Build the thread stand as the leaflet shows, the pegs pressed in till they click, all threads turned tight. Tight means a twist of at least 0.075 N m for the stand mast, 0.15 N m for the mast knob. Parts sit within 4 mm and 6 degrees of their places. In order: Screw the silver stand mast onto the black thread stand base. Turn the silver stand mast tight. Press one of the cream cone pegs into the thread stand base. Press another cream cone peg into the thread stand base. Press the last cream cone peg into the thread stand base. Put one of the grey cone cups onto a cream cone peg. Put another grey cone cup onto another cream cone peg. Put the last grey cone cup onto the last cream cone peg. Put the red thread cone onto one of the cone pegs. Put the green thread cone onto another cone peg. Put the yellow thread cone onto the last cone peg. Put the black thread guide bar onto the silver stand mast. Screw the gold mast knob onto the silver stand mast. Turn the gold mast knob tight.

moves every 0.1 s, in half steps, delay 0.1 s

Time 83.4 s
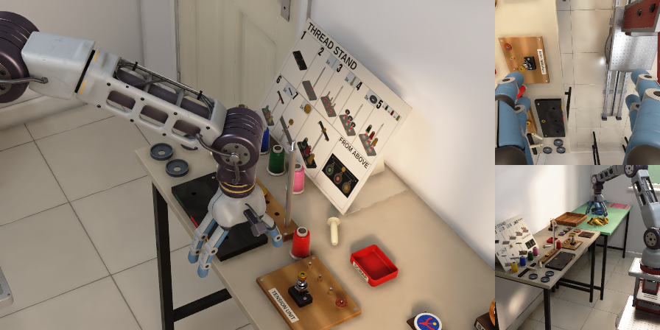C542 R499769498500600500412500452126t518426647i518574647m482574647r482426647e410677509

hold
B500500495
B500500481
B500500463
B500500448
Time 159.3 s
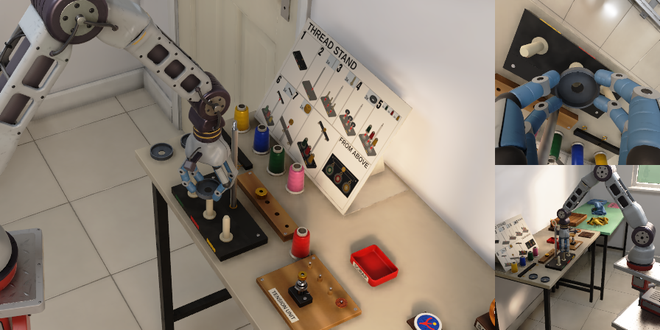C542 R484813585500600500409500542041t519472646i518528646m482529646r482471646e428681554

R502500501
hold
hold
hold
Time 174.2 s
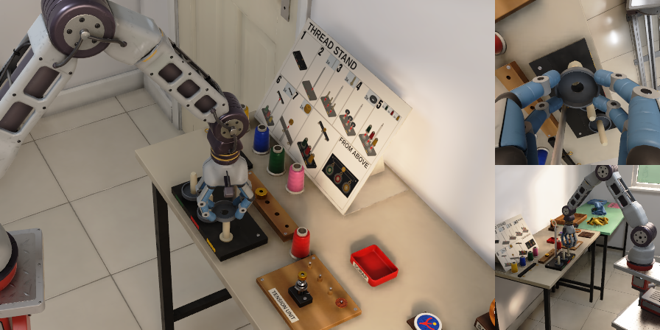C542 R493813568499600500401499487040t519472646i518528646m482528646r482472646e433681546

hold
R500500500
hold
R500502500
R499512502
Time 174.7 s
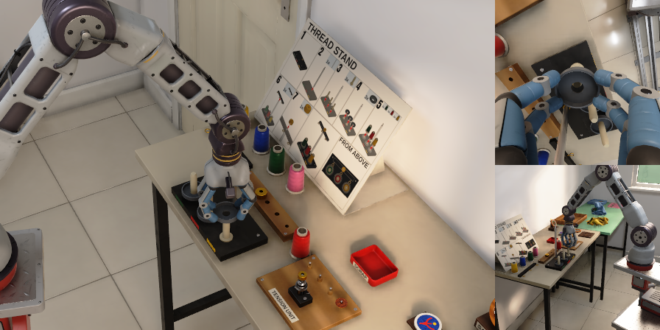C542 R494813567500600500401500487040t519472646i518528646m482528646r482472646e433681546

R501522503
R501532503
R501536503
R500544500
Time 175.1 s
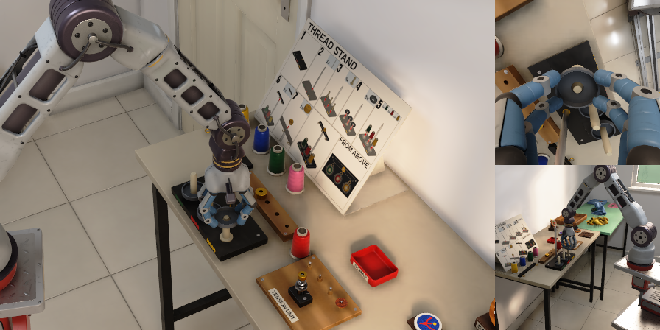C542 R494819568500600500401499487040t519472646i518528646m482528646r482472646e437685547

R500550500
R498548499
R500540500t499512497i501482495m501482495r501518495
R500528500t500504499i500494499m500494499r500506499
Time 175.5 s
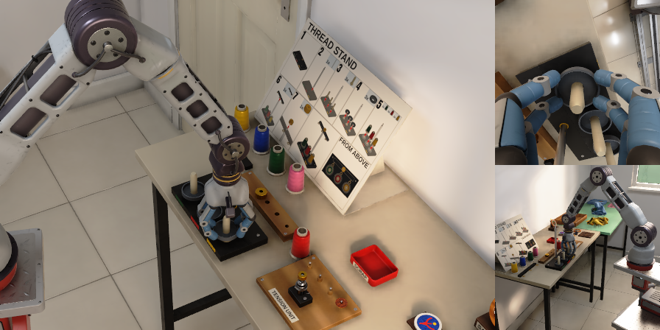C542 R494829568500600500401500487040t519472646i518528646m482528646r482472646e442690549

R500514500t500499500i500501500m500501500r500499500
hold
R500502500t500499500
Ri500500499m500500499r500499500
Rt500497500i500502500m500502500r500497500
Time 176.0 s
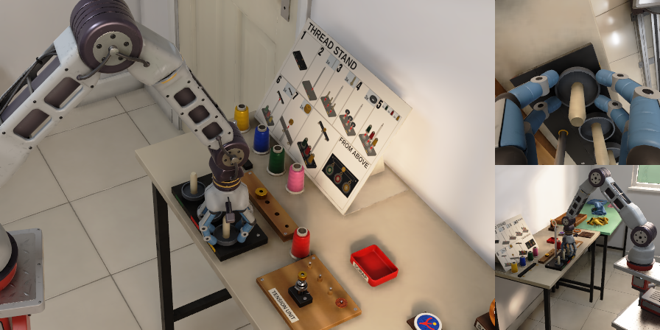C542 R494831568500600500401500487045t519470646i518530646m482530646r482469646e443691549

Rt500496500i500504500m500504500r500496500
Rt500496500i500504500m500504500
Rt500498500i500502500m500503500
hold
R500496500t499501500i500499500m500498500r500501500
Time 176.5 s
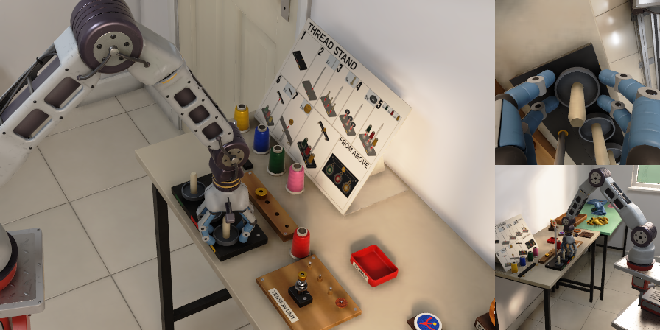C542 R494831568500600500401500487052t519466646i518534646m482534646r482466646e443691549

R500482500i500498500r500502500
R502462501t499507499i500490499m500490499r500511499
R509436499500504500500t500502500i500498500m500498500r500502500
R522420499500508500500t500505499i500494499m500493499r500507499
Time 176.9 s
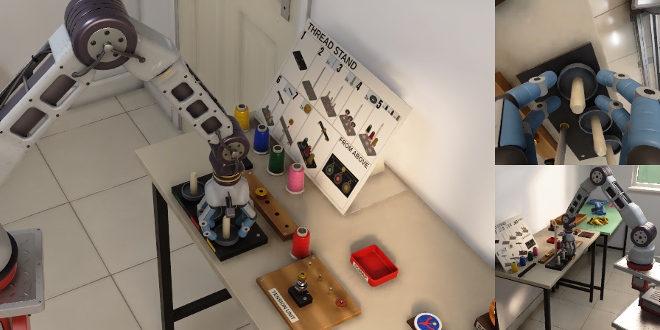C542 R495823568500600500401500488042t518470646i518528646m482528646r482472646e439687548

R547426497501510503500t500499501i500503501m500503501r500497501
R572448493501510503500
R592474485500510500500i500503501
R604494481500508500500r500498500
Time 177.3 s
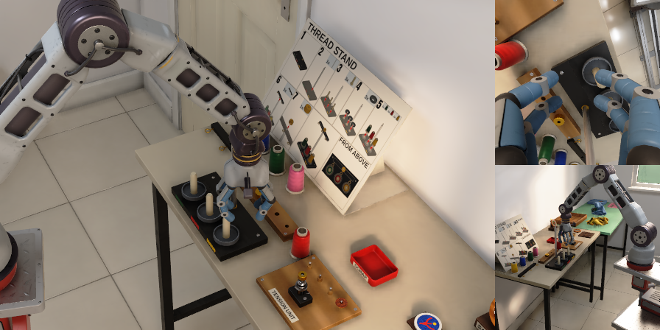C542 R506812567499600500400499494045t518469647i518530646m482530647r482470647e439686545

R606506480500506500500
R600510480499506497500
R580508483
R558506486501504498500
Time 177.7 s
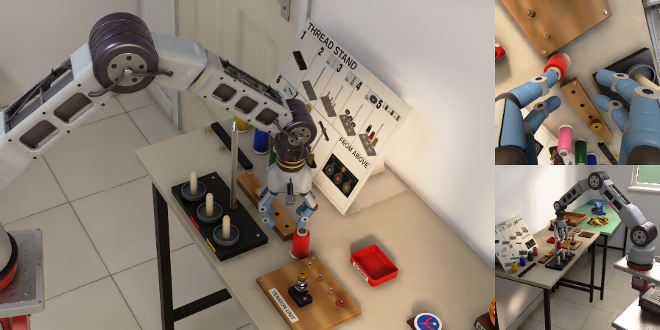C542 R530813562499600500400499499045t518469647i518531646m482531647r482469647e453700543

R535504491
R518504496
hold
R503500499
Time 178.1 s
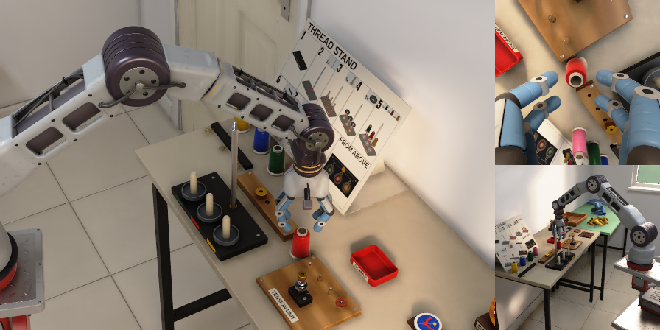C542 R535814560500600500400500501045t518469647i518531646m482531647r482469647e456703542

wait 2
R499516502
R501530503t500502500i500498500m500498500r500502500
R502542501t500505500i500495500m500495500r500505500
R502542501t500509500i500492500m500491500r500509500
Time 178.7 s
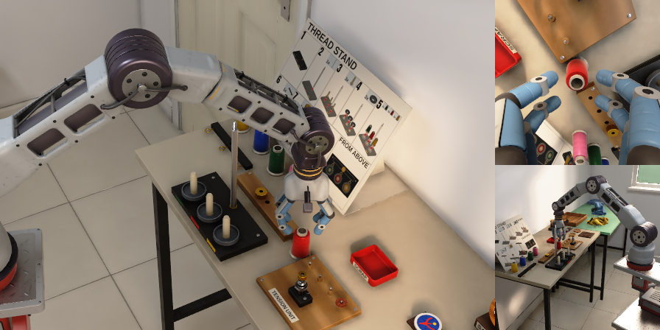C542 R535818561500600500400500501044t518470647i518530646m482530647r482470647e457706543

R500540500t500510500i500490500m500489500r500511500
R500534500t500511500i500489500m500488500r500512500
R500522500t500503499i500496499m500496499r500504499
R500512500t500507498i500490497m500490497r500510497
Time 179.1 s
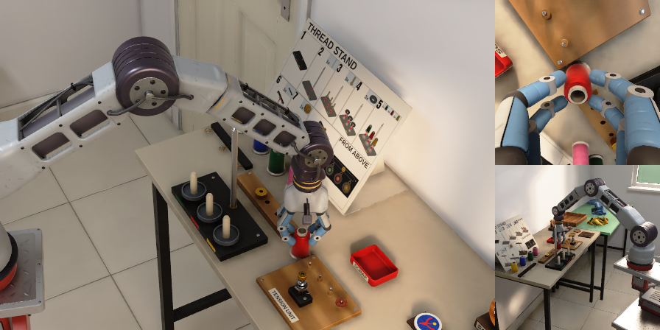C542 R535826561500600500400500501020t518482647i518519647m482518647r482482647e460710543

R500504500t500502500i500498500m500498500r500502500
Rt500500501i500500501m500499500
Rt500504499i500493498m500493498r500507498
Rt500510496i500485494m500485494r500515494
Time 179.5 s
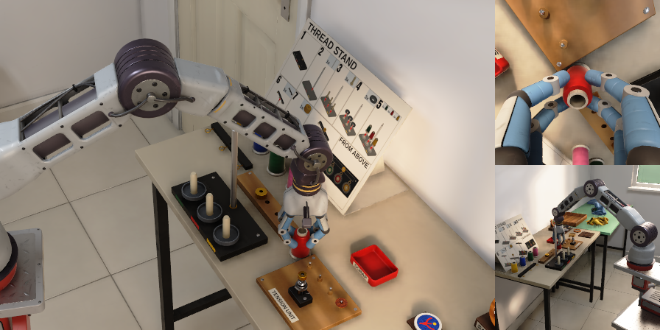C542 R536827561500600500400500501017t518484647i518517646m482517646r482483646e460710543

Rt500512494i500482492m500482492r500518492
hold
R500498500m500484493
R500482500
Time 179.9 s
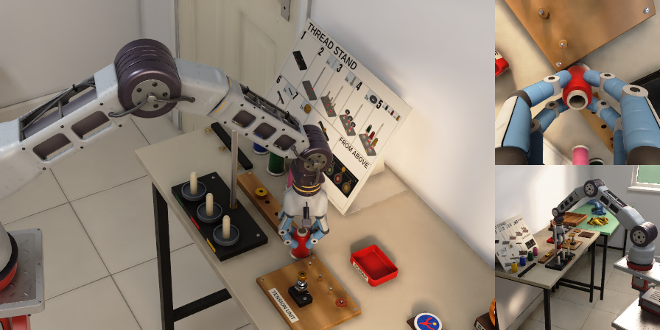C542 R535827561500600500400500501013t519486645i518515645m482514645r482485646e460710543

R497462501
R484442505
R463432510
R435434518500502500500
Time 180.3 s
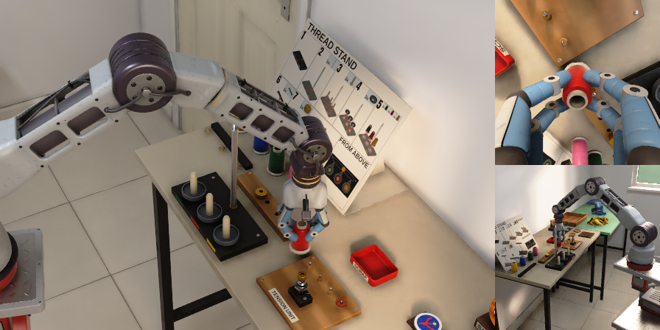C542 R533818561500600500400500501013t519486645i518515645m482514645r482485646e454702543

R411446524500504500500
R399456529500506500500
R396462532500506500500
R395470536499510502500
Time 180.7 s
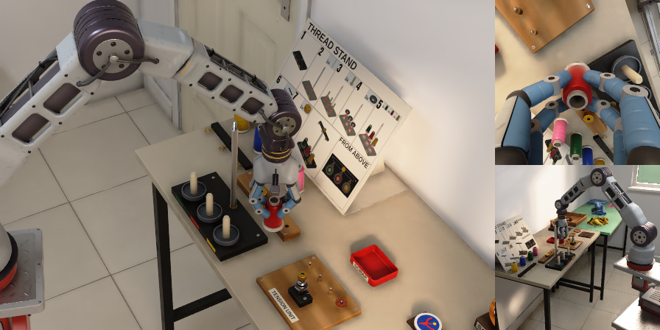C542 R514806567501600500400501504013t519486645i518515645m482514645r482485646e439685545

R397478541499518502500
R406488552499528502500
R417496558501536503500
R439504553501538503500
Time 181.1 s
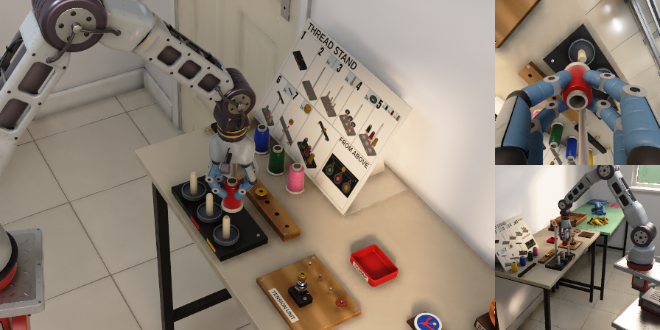C542 R493802577501600500402501520013t519486645i518515645m482514645r482485645e426677549

R460506541499532502500
R479504529500522500500
R490502516502512501500
R496502505502506501500
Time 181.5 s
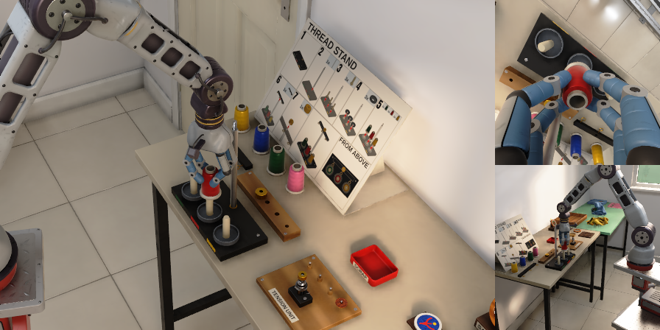C542 R485803584501600500408501539013t519486645i518515645m482514645r482485645e423676551

hold
hold
hold
R500512500
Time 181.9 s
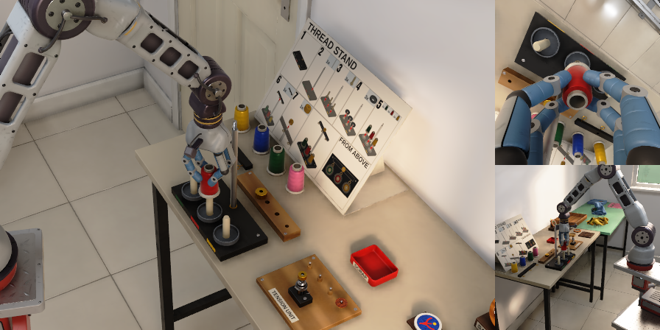C542 R484804585500600500409500542013t519486645i518515645m482514645r482485645e423676552

R502528501
R502546501
R500554500
R500556500
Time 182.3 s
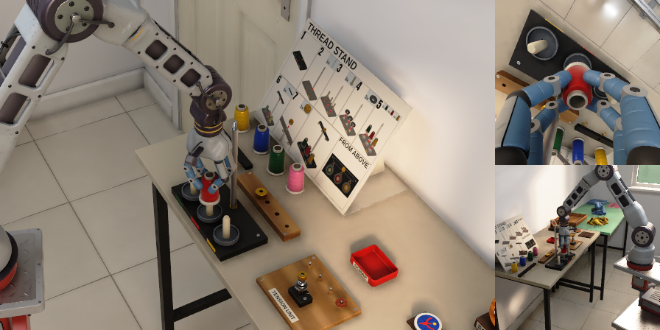C542 R485812585500600500409500541013t519486645i518515645m482514645r482485645e428680554

R500552500t499507497i501488495m501488495r501513494
R500538500t500502500i500496499m500496499r500505499
R500520500t500499500i500501500m500501500r500499500
R500508500
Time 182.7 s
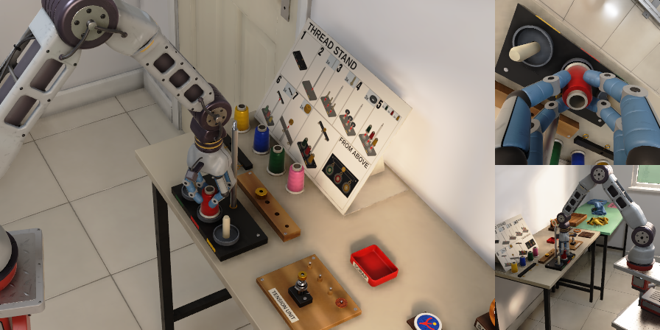C542 R484820585500600500409500541014t519485646i518515645m482515646r482485646e432684556

Ri500501500
Rt500499500m500501500r500499500
Rt500497500i500503500m500503500r500497500
Rt500492500i500508500m500508500r500491500
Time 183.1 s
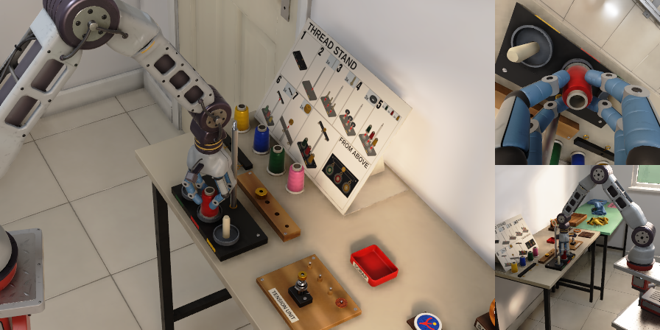C542 R485821585500600500409500541018t519483646i518517646m482517646r482483646e432684556

Rt499490501i500510501m500510501r500490501
Rt499494501i500506501m500507501r500494501
Rm500503501
R500496500
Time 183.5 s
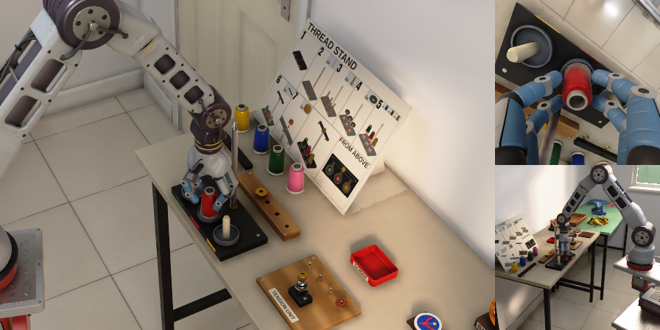C542 R485821585500600500409500541035t518474646i518526646m482525646r482474647e432684556

R500478500
R497460501500502500500t500498500i500502500m500502500r500498500
R487448508500510500500t500495500i500505500m500506500r500495500
R474444521501520498500i500505500r500495500
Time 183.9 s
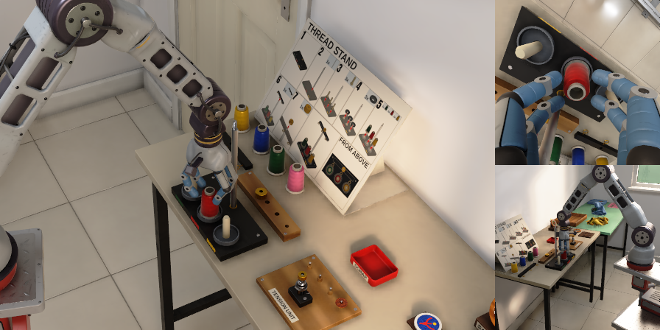C542 R483814586500600500410500544039t518472646i518527646m482527647r482473647e428680555

R460460548499526497500m500504500
R460482573499526497500
R491498592499510497500
R529506599500488500500
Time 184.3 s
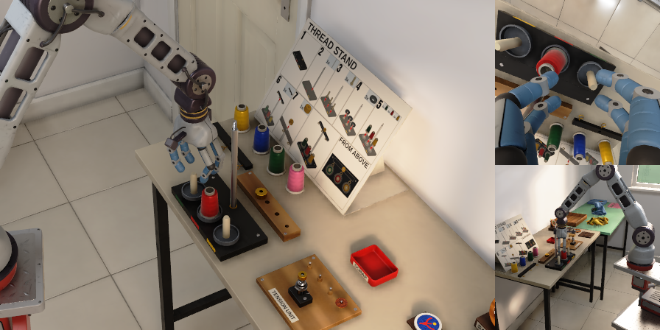C542 R478808600503600499418503557045t518470646i518531646m482531647r482469647e421679560

R565512594499472502500
R589512579499464502500
R604512566499460502500
R610512555500456500500
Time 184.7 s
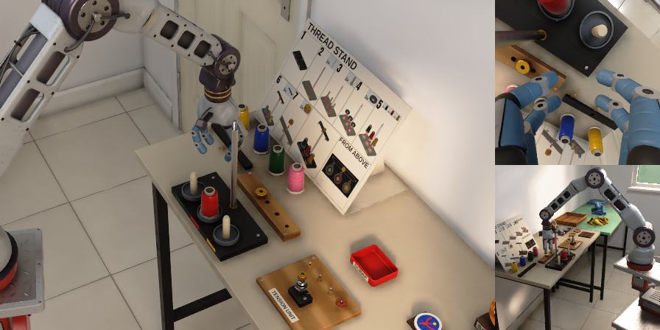C542 R495810618501600499406502535045t518470646i518531646m482531647r482469647e433693571

R613512547502454501500
R608512542502456501500
R593510532502462501500
R572506525502470501500
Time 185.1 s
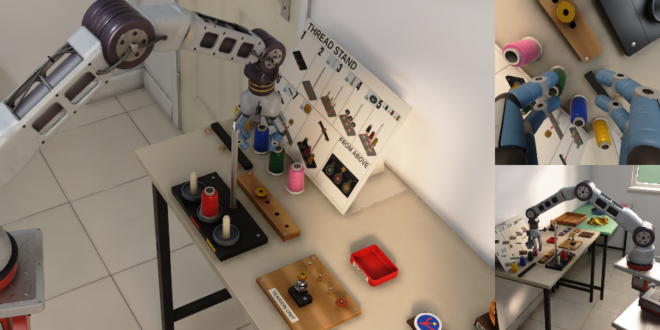C542 R517813627500600499400500504045t518470646i518531646m482531647r482469647e447713577

R546504514501480498500
R525502508501488498500
R511500504
hold
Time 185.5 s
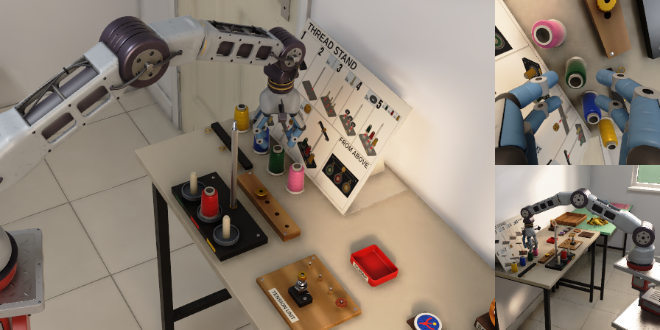C542 R524814629500600500400500493045t518470646i518531646m482531647r482469647e451720578

hold
R499514502
R501530503t500501500i500498500m500498500r500502500
R501542503t500505500i500495500m500495500r500506500
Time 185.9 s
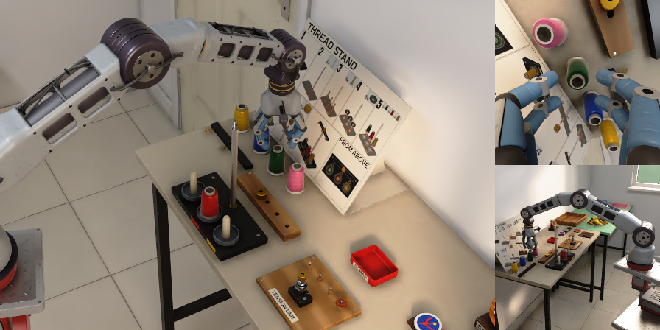C542 R524817629500600500400500493045t518470646i518530646m482531647r482469647e451722579

R499542502t500508500i500492500m500491500r500509500
R499540502t500510500i500490500m500489500r500511500
R500534500t500511500i500489500m500488500r500511500
R502522501t500502499i500496499m500496499r500504499
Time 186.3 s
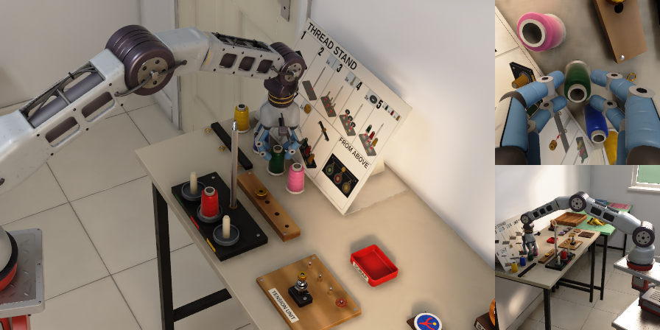C542 R524825629500600500400500494027t518479646i518522647m482522647r482479647e452725579

R500512500t500507498i500490497m500490497r500511497
Rt500502500i500498500m500498500r500503500
Rt500500501i500502501m500501501r500499501
Rt500502499i500495498m500495498r500505498
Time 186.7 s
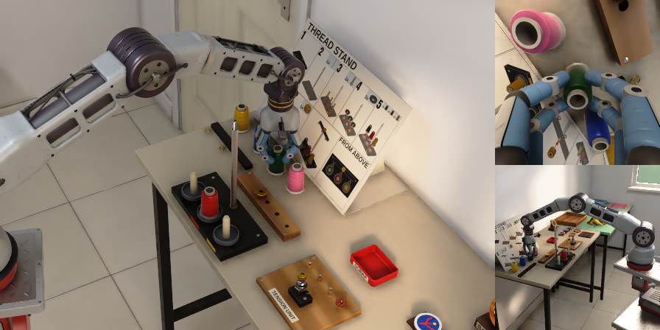C542 R525827629500600500400500494018t518483646i518518646m482517647r482484647e453727580

R500502500t500507496i500486494m500486494r500513494
Rt500512495i500481492m500481492r500519492
Rt500511496i500483494m500483493
R500496500i500485494r500517493
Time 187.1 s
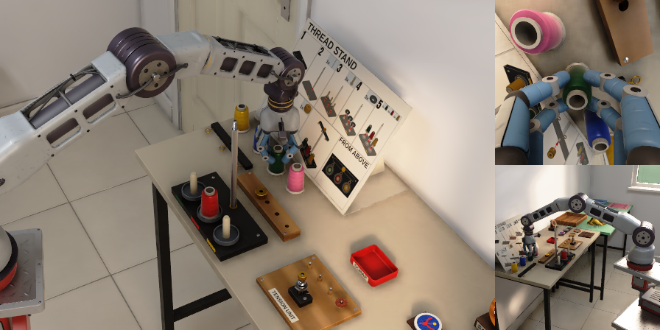C542 R524827629500600500400500494014t518484645i518515645m482514645r482486645e453727580

R500482500
R498464499
R484444497500504500500
R467434493500510500500
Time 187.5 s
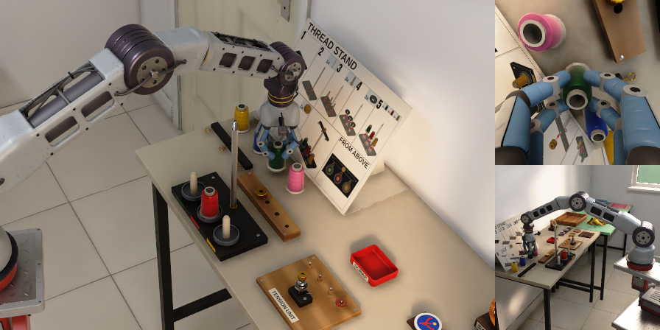C542 R523820629500600500400500495014t519485645i518515645m482514645r482486645e451722579

R438436485500518500500
R415448477500524500500
R402456470500522500500
R400466463499516502500
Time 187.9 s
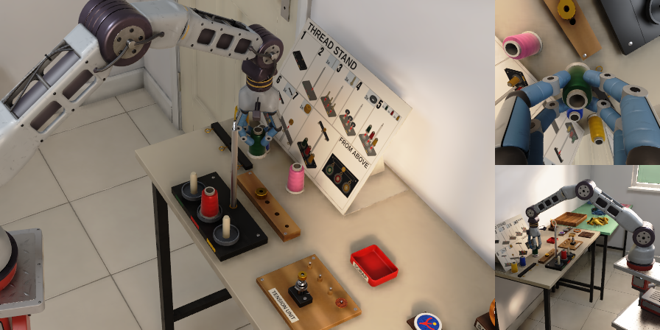C542 R507808624501600500400501510014t519485645i518515645m482514645r482486645e439701574

R400472453499506502500
R406480442499494502500
R412488436499484502500
R421494435499478502500
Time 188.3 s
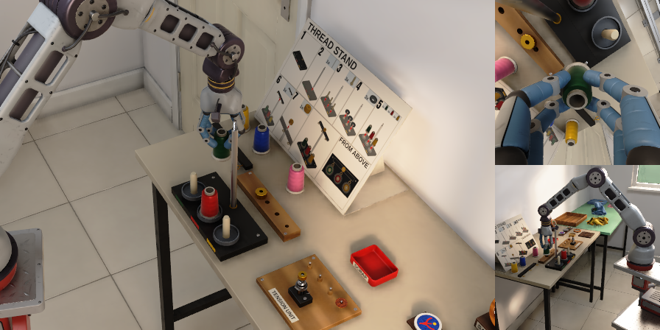C542 R488804614501600500400501509014t519485645i518515645m482514645r482486645e429688568

R437498444499480502500
R456500457499484502500
R473502474498490499500
R486500487498494499500
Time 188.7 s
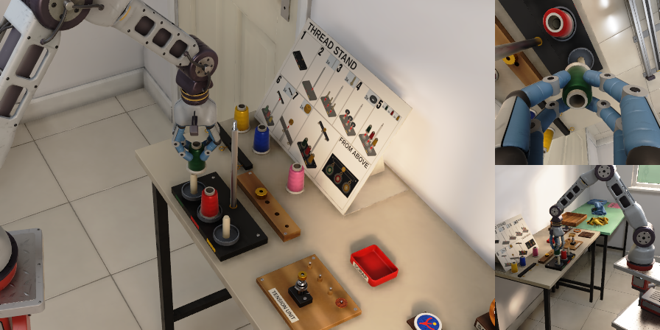C542 R476803603500600500400500496014t519485645i518515645m482514645r482486645e420678561

R495500496
hold
R500500500
hold
R500502500
R500514500
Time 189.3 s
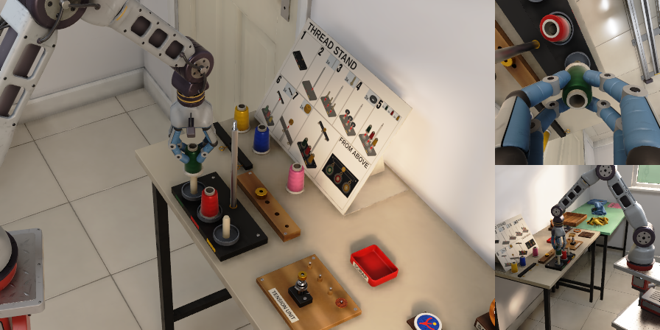C542 R475804602500600500400500494014t519485645i518515645m482514645r482486645e419677560

R500528500
R500544500
R502554501
R500556500i501484494m501485494r501516493
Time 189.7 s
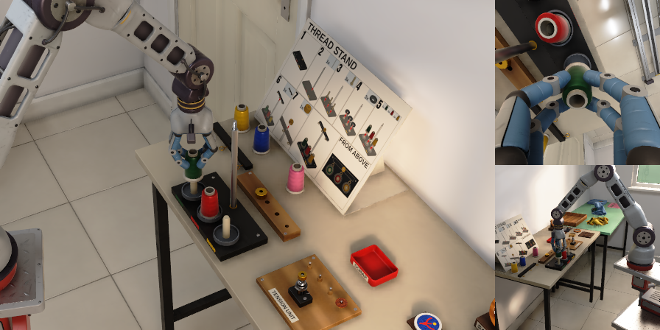C542 R475809602500600500400500494014t519485645i518515645m482514645r482486645e422679562

R501552498t500508497i501488496m501489496r501512495
R500538500t500503499i500496499m500496499r500504499
R500520500t500499500i500500499m500501500r500499500
R500506500i500500499
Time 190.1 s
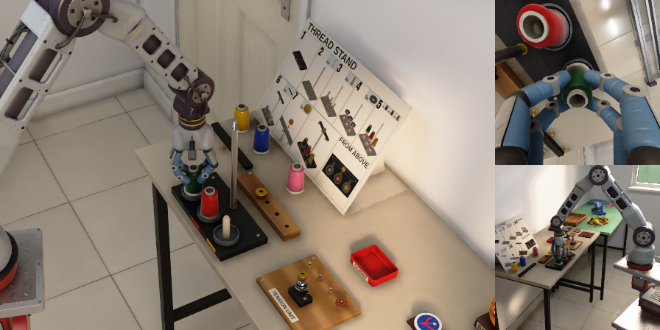C542 R475820602500600500400500494015t519484645i518515646m482515645r482486646e427685566

R500502500t500499500i500500499
Rt500499500i500501500m500501500r500499500
Rt500497500i500503500m500503500r500497500
Rt500492500i500508501m500508500r500491500
